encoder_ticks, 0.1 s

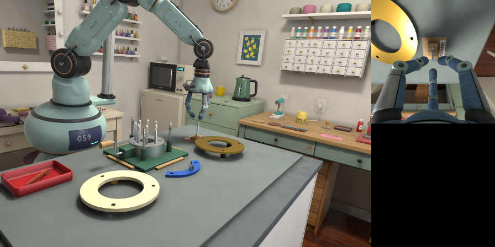R joints -29 32 93 -3 51 -119, 466 258 118, 0 0 -100, -86 50 0, 23, tips 0 -20 147, 17 10 147, -17 10 146. Torso joints 310. Base. Camera 1036 -553 334, -59 76 -25, 78 63 7
1720,2407,3107,2013,2627,693,23,0,-20,147,17,10,147,-17,10,146,310,0,0,2048

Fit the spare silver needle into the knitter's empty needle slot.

1721,2406,3110,2014,2622,693,23,0,-20,147,17,10,147,-16,9,147,310,0,0,2048
